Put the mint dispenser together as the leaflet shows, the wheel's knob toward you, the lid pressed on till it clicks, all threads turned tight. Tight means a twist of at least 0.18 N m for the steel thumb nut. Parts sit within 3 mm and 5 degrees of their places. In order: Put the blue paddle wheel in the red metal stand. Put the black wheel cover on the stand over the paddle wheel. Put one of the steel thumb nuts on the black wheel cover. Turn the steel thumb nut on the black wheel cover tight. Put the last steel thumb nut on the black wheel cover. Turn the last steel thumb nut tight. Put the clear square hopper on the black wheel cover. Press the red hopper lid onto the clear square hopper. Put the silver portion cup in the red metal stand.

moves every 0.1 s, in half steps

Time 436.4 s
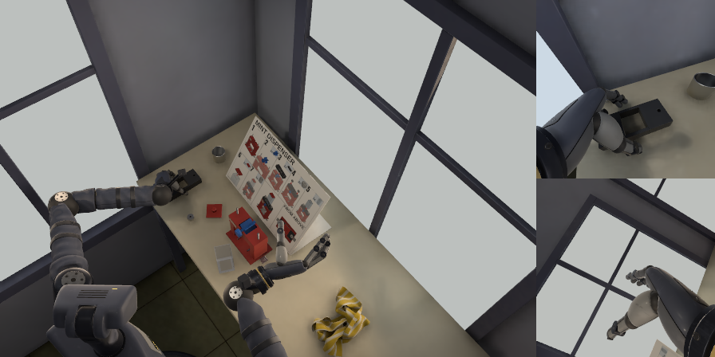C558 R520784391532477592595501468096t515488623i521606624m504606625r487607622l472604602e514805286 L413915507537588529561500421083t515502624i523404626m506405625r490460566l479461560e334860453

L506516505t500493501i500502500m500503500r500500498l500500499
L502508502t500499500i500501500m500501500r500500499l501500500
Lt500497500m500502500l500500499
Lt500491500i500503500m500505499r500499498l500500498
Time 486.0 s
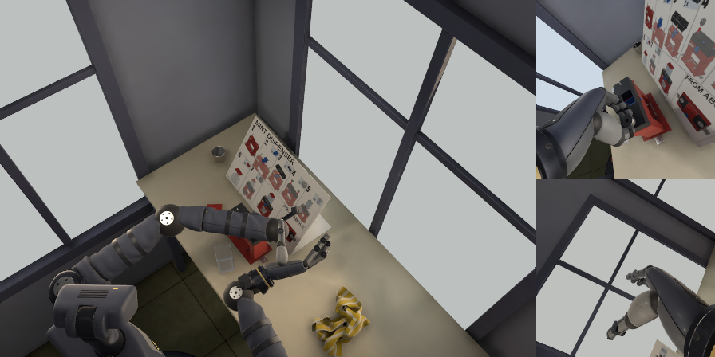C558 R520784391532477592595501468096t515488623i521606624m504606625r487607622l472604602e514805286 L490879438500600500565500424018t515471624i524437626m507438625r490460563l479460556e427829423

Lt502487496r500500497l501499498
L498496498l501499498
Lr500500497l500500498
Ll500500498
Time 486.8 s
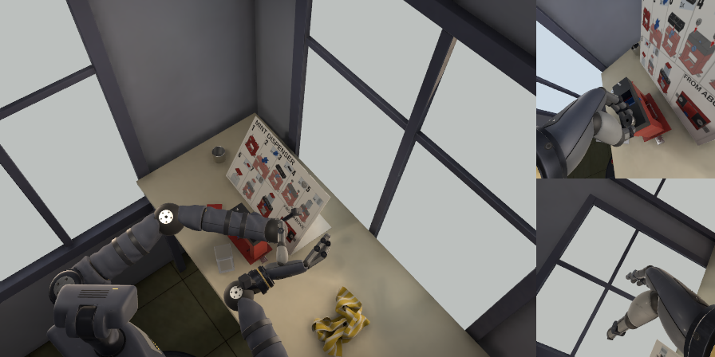C558 R521784391532477592595501468096t515488623i521606624m504606625r487607622l472604602e514805286 L490879438500600500563501422018t516471624i524437626m507438625r490460558l479460552e426829424

L498498500498556500500
L500496500498580500500
L500496500500594500500
L500498498500598498500t499487496i499509497r500498499
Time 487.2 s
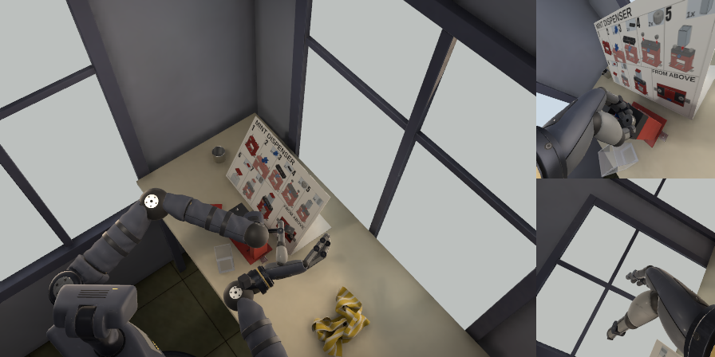C558 R520784391532477592595501468096t515488623i521606624m504606625r487607622l472604602e514805286 L490879438499600500504500400018t517470624i524437626m507438625r490459556l479459551e416825434

L500498498498598498500
L500498498498598500500
L500498496500600500500
L500498496500600500500e427518544
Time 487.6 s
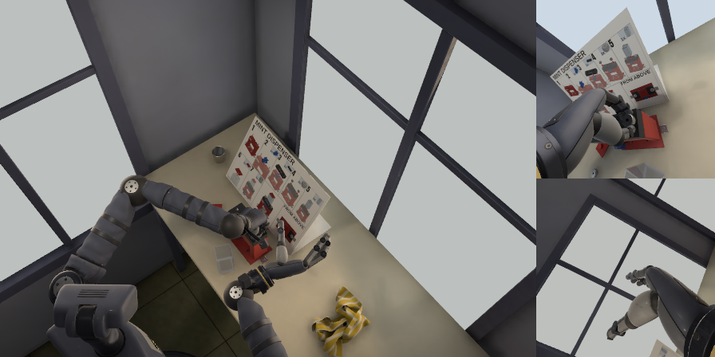C558 R520784391532477592595501468096t515488623i521606624m504606625r487607622l472604602e514805286 L490880438499600501434500425018t515470624i524437626m507438625r490457556l479459551e400826447

L500498496498596500500
L498498496498594500500
L498498496498592498500t501488497m499507497
L498498496498590498500e479532514
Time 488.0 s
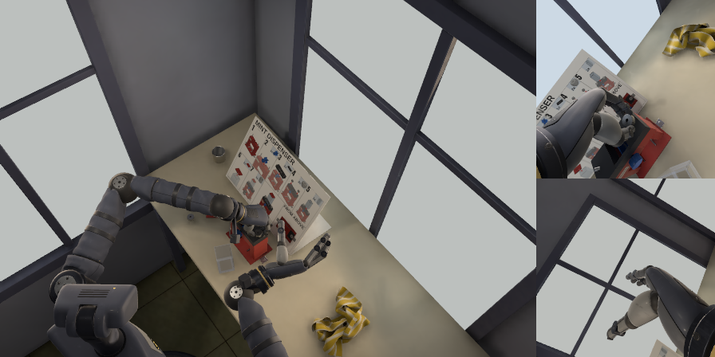C558 R521785391532477592595501468096t515488623i521606624m504606625r487607622l472604602e514805286 L490880438500600501401500485018t515470624i524437626m506437625r490457556l479459551e388833453

L498498496498586500500
L500498496498584500500
L500498496496586502500e537558491
L498498496496592502500
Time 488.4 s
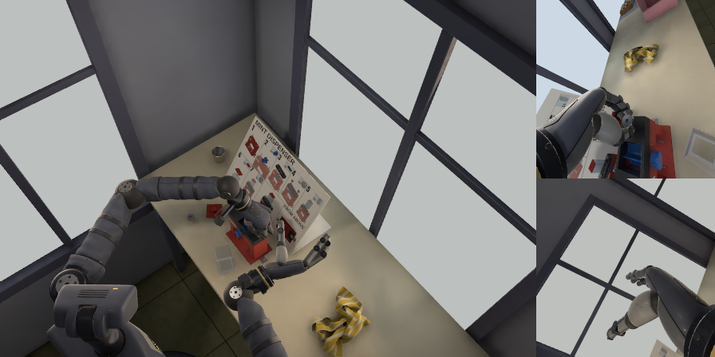C558 R520784391532477592595501468096t515488623i521606624m504606625r487607622l472604602e514805286 L490880438499600500412499548018t515470624i524437625m506438625r490457556l479459551e391842453

L498498496498598500500
L498498496500600500500
Re500500498 L498498496500594500500t502490497i499507498m500506497e592484442
L498496496500556500500t501496499i500502499m500502499
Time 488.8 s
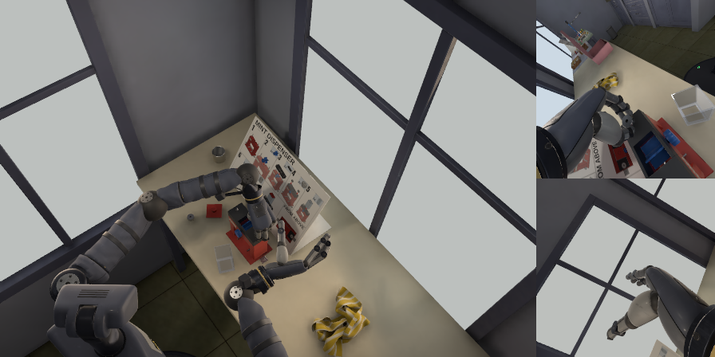C558 R521785391532477592595501468096t515488623i521606624m504606625r487607622l472604602e514805286 L490880438500600500463500593018t515472624i524438625m506439625r490457556l479459551e408845444

L496496496500510502500t501500500i500499500m500499500
L496498498502460502500t500501500i500497501m500497501
L496500500502422500500t500501500i500495501m500496501
L496500500500402500500t500502499i500495500m500495500e406496552
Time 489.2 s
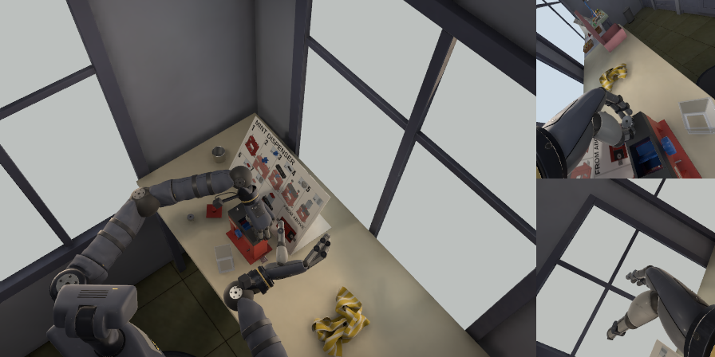C558 R520784391532477592595501468096t515488623i521606624m504606625r487607622l472604602e514805286 L490879438499600500433499574024t514474624i524434626m506435626r490457556l479459551e402845448

L498500500500398500500t500504500i500495500m500494500r500501502l500501503
L500500500500402500500t500502500r500502506
L500500498500410498500i500498500r500501504l501503504
L500500498500414498500t501500500r500501503l501501505e476450504
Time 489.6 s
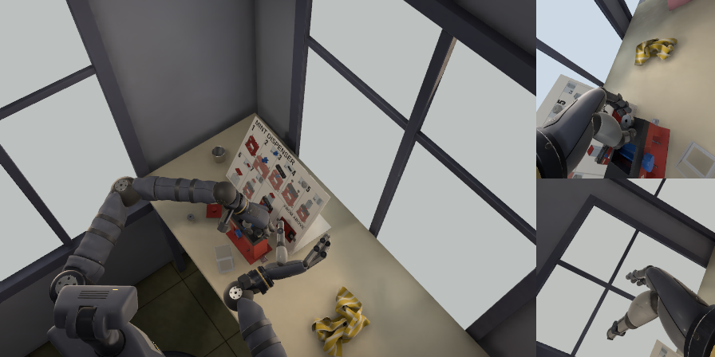C558 R520784391532477592595501468096t515488623i521606624m504606625r487607622l472604602e514806286 L490879438499600500401499512031t514476624i524430626m506430626r490459561l479461555e389839454

L500500500500414498500r500502503e496454496
L500500500500410500500r500502503e513480493
L500502498500406500500m501501500r500501503l500500502
L502500500502402500500
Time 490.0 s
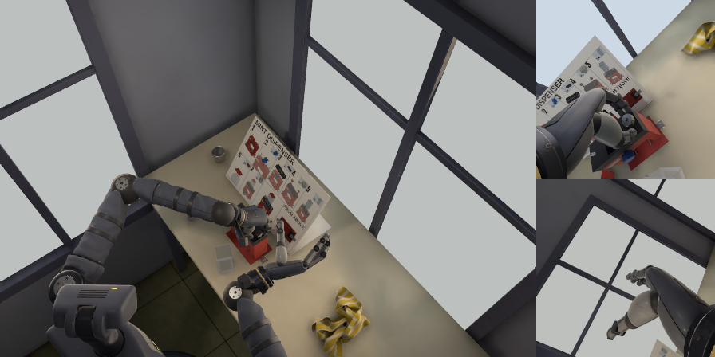C558 R520784391532477592595501468096t515488623i521606624m504606625r487607622l472604602e514805286 L490879438500600499411499454031t515476624i524430626m506430626r490461564l479461559e391833452

L502500500502400500500
L500498498500400500500r500499501e571478458
L500500498500400502500e578476447
L500500500500398502500r500499501e579482441
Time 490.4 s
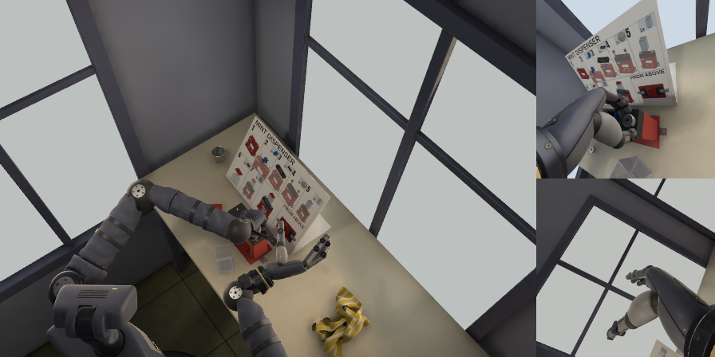C558 R520784391532477592595501468096t515488623i521606624m504606625r487607622l472604602e514805286 L490879438501600500475500403031t515476624i524430626m507430626r490460565l479461560e405828444

L500500500500398502500
L500500498500400502500
L498502496500400502500
L498502498500412502500t500494500i500508500m500508500e561510435
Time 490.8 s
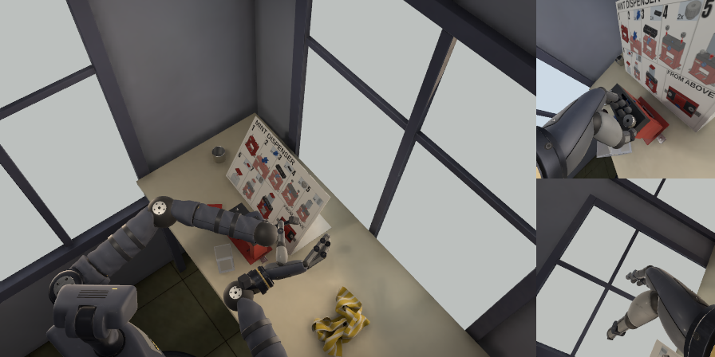C558 R520784391532477592595501468096t515488623i521606624m504606625r487607622l472604602e514805286 L490879438501600500540500408031t515476624i524430626m507430626r490460566l479461560e421830431

L500500498500440502500t500489500i500513500m500513500e540492447
L500498498500468500500t500489500i499509499m500508499e521488468
L498498498500486500500t500499500i499503499m499502499
Lt501494498i498505498m499504497r500500499l500500499
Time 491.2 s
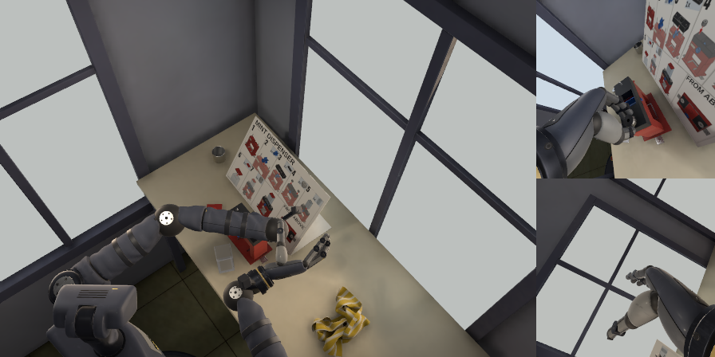C558 R520784391532477592595501468096t515488623i521606624m504606625r487607622l472604602e514805286 L490879438500600501566500425020t515472625i524436626m506438626r490460566l479461560e427829423

Lt502489496i498508497m499506497r500500497l500500497
L500500500t502485495i498509497l501500497
L500500500498508500500t502486496r500500497
L500500500498526500500t502487496r500500497l501499497
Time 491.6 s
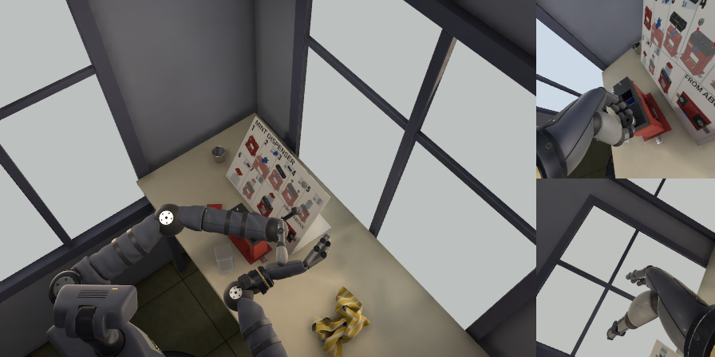C558 R520784391532477592595501468096t515488623i521606624m504606625r487607622l472604602e514805286 L490879438499600500562500422018t515471624i524437626m506439625r491460562l479461556e427829423

L498500500500548500500
L500500500500574500500r500500497l500500498
L500500500500592500500r500500497l500500498
L500500498498598498500
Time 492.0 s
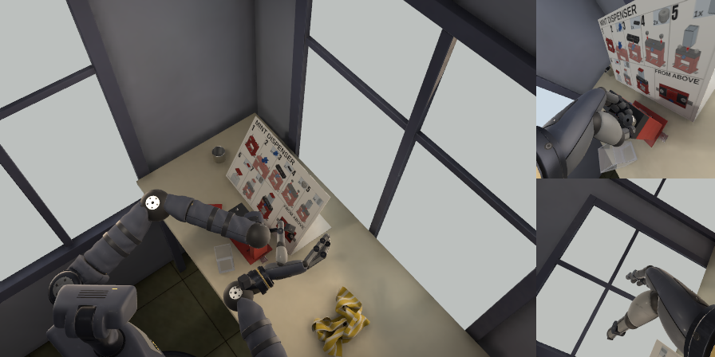C558 R520784391532477592595501468096t515488623i521606624m504606625r487607622l472604602e514805286 L490879438499600500518501402018t515471624i524436626m506439625r491460559l479460554e417825433

L500500498498598500500
L500500498498598500500t500488496i499510497r499499498l500499498
L502500498498598500500
L500500496500598500500
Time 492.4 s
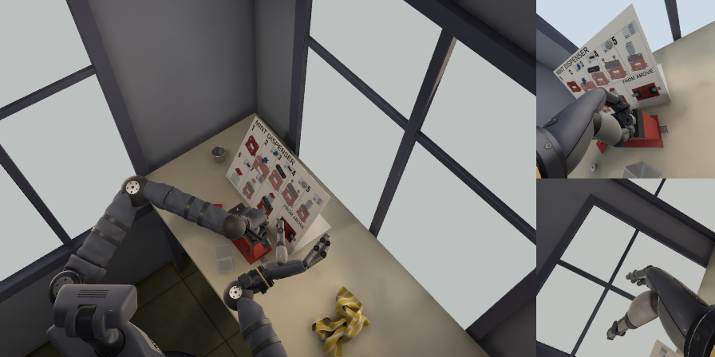C558 R520784391532477592595501468096t515488623i521606624m504606625r487607622l472604602e514805286 L490879438499600500439500421018t514470624i524436626m506439625r490459557l479459551e401826446

L500500496500598498500t501488497r500498499l500499499e433524540
L500500496498596500500
L500500496498594500500
L500500496498590500500
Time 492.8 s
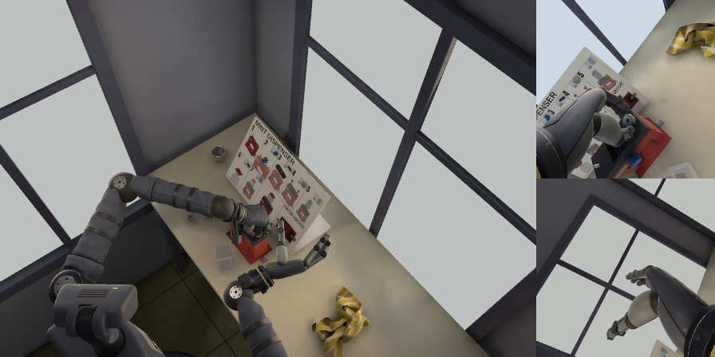C558 R520784391532477592595501468096t515488623i521606624m504606625r487607622l472604602e514805286 L490879438499600501404500472018t514470624i524436626m506438625r490457556l478458551e389832453

L498500496496586500500
L498500496496586500500
L498500494498586500500e530550494
Re500502500 L498500494498590502500
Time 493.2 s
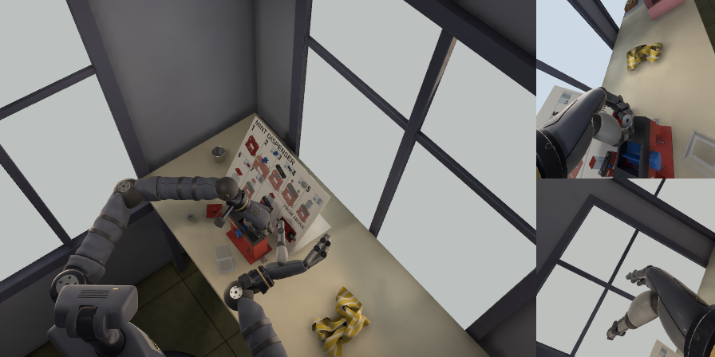C558 R521785391532477592595501468096t515488623i521606624m504606625r487607622l472604602e514806286 L490879438500600501407500536018t513470624i524437626m505438625r490457556l478458551e390842453

L498500496498594502500e566532472
L498500496498598502500
L496500494498600502500t503488497e598494442
L496500494498572502500t502494499i499504499m500502499
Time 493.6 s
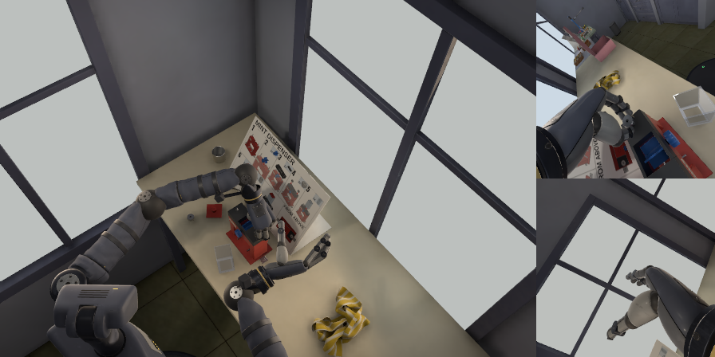C558 R521785391532477592595501468096t515488623i521606624m504606625r487607622l472604602e514805286 L490879438501600500460500592018t513471624i524438625m505439625r490457556l478458551e407845445

L496498496498526502500t501500500i500499500m500499500
L496498496500474502500t500501499i500497500m500498500
L496500498502430502500t500501499i500496500m500496500e428502548
L494500500500406502500t501502499i500495500m500496500
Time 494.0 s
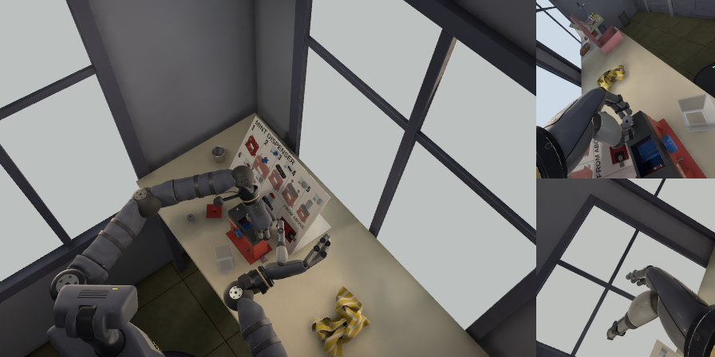C558 R520784391532477592595501468096t515488623i521606624m504606625r487607622l472604602e514805286 L490879438499600501437499577024t513473623i524434625m505435625r490457556l478458551e404844447

L496500500498400500500t501504500i500494500m500494500r500501502l500501502
L500500498500402498500t501503501i500496500m501495500r500501504l500501503
L502500498500406498500t501501501m501496500r500503505l501502506e449462518
L500500498498412498500m501499500r500501506l500500504
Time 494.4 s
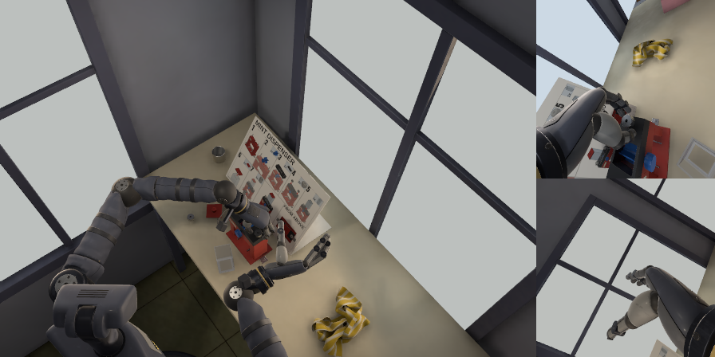C558 R520784391532477592595501468096t515488623i521606624m504606625r487607622l472604602e514805286 L490879438499600500401499517032t514477624i524429625m506429625r490460561l478460555e389840454

L498500498500414500500i500501500l500500502
L500500498500412500500t501500500m500501500r500499503l500500502e511472491
L502498500500408500500r500500502
L502500500500402500500r500500502
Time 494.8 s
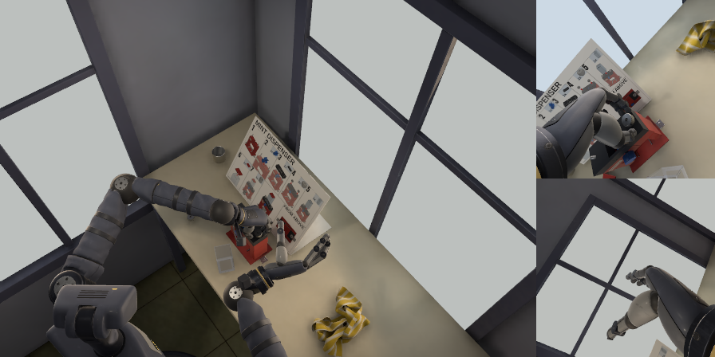C558 R520784391532477592595501468096t515488623i521606624m504606625r487607622l472604602e514805286 L490879438499600500413499451031t515476624i524430625m506430625r490460565l478460558e390833452

L502498500500400500500l500500501
L500500498500400500500l500500501
L500500500500398502500e576480452
L500500500500398502500e580478443
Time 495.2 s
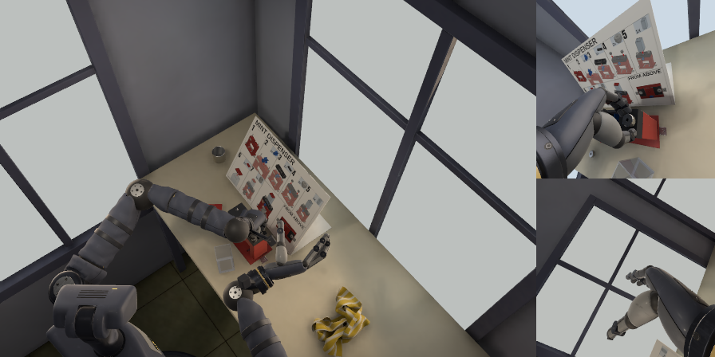C558 R520784391532477592595501468096t515488623i521606624m504606625r487607622l472604602e514805286 L490879438501600499470500405031t515476624i524430625m506430625r490459566l478460559e404828445

L500500500502400502500l501501501
L500500498500400502500
L498500498498400502500
L498502498498404504500t500496500i500505500m500504500e568516430
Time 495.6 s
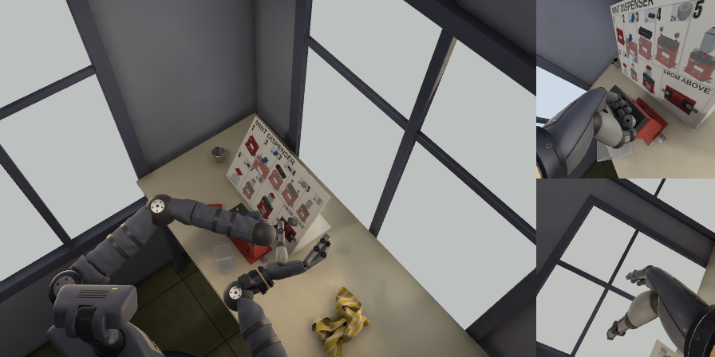C558 R520784391532477592595501468096t515488623i521606624m504606625r487607622l472604602e514805286 L490879438501600500543499410031t515476624i524431625m506430625r490459566l479461560e420830432

L500502498500430502500t500488500i500512500m500512500e549494440
L500498498502460500500i500512500m500512500
L498496498500482500500t500499499i499501499m500500499e510490481
Lt502494498i498502498m499500498r500500499l500500499
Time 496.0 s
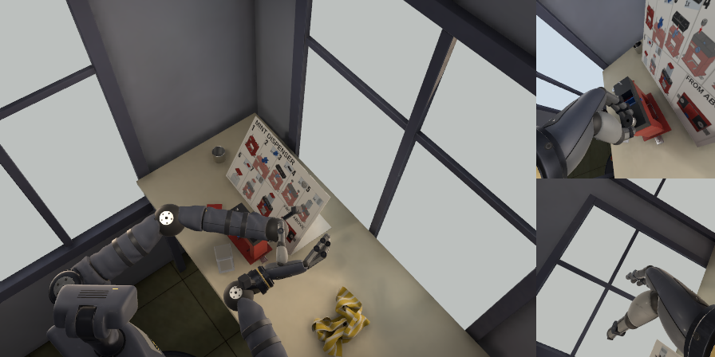C558 R520784391532477592595501468096t515488623i521606624m504606625r487607622l472604602e514805286 L490879438500600500566500425021t515472625i524436626m507436625r490459566l479461560e427829423

Lt502488496i498504497m499502497r500500497l500500497
Lt502487496i499506498m500504498l501500497
L500498500500504500500t501490497m500504499r500500497
L498498500500520500500t501492498i499508498r500500497l501499497
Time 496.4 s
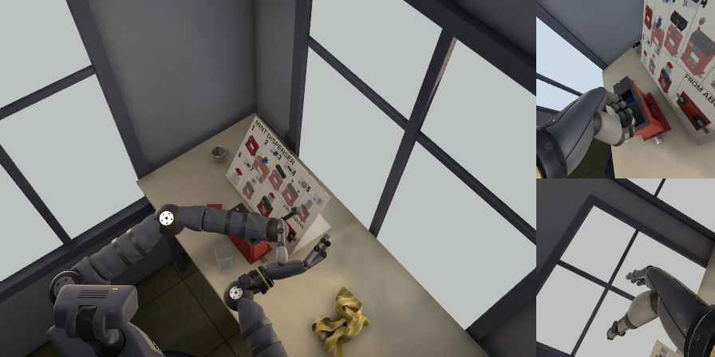C558 R521784391532477592595501468096t515488623i521606624m504606625r487607622l472604602e514805286 L490879438500600500565500424019t515470624i524435625m506437624r490460563l479461557e427828423

L498500500500540500500
L498500500500566500500m500503499r500500497l500500498
L500498500500588500500t499491498i499507499r500500497l500500498
L500498500500598500500
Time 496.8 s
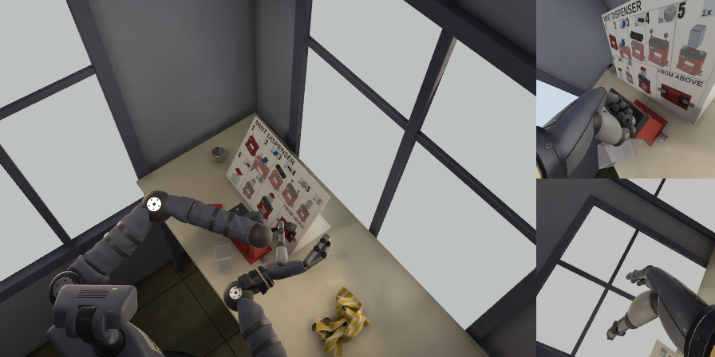C558 R520784391532477592595501468096t515488623i521606624m504606625r487607622l472604602e514805286 L490879438499600500514500401019t516470624i524436626m506437624r491460559l479460553e418825432

L500500500498598500500t499489497i499507498m500503499r499499498l500499498e427500564
L500500498498598500500t500489497i499508498m500504499
L500500498498598500500r500499498l500499499
L500500498498598500500t501489497r500499499l500499499
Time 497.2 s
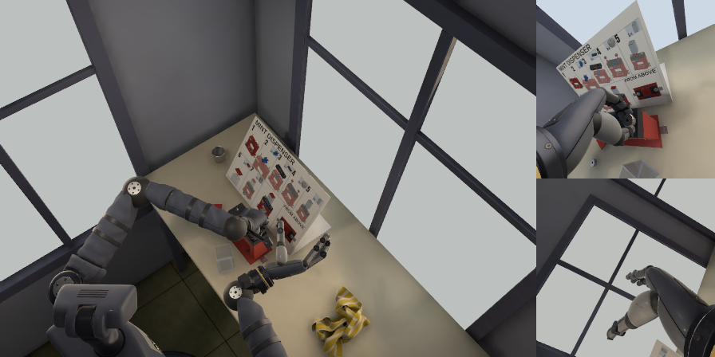C558 R520784391532477592595501468096t515488623i521606624m504606625r487607622l472604602e514805286 L490879438499600500443499418018t515470624i524436626m506437625r490459557l479459552e402826445

L500500498498598498500t501487496i498509497m500506498e429522542
L500500496500596498500r500499499
L498500496500594500500r500499499
L500500496498592500500
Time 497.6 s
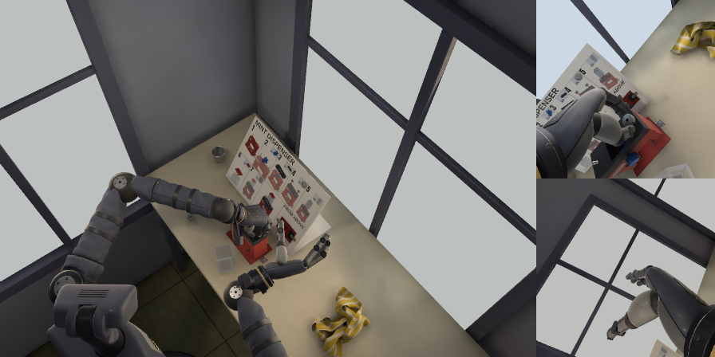C558 R520784391532477592595501468096t515488623i521606624m504606625r487607622l472604602e514805286 L490880438499600501406500467018t515469624i524436626m506437625r490458556l478459551e389831452

L500500496498588500500
L498498496498586500500
L500498496498586500500
L500500496498588502500e543550486
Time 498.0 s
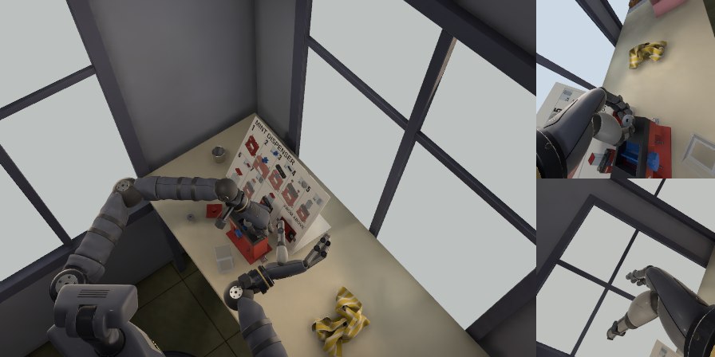C558 R520784391532477592595501468096t515488623i521606624m504606625r487607622l472604602e514805286 L490879438500600501408500539018t515470624i524436626m506437625r490458556l478459551e389841454

L498500496498592502500
L498500496498598500500
Re498502500 L498500496498600500500e592494448
L498500494500582502500t501492498i499505499m500503499
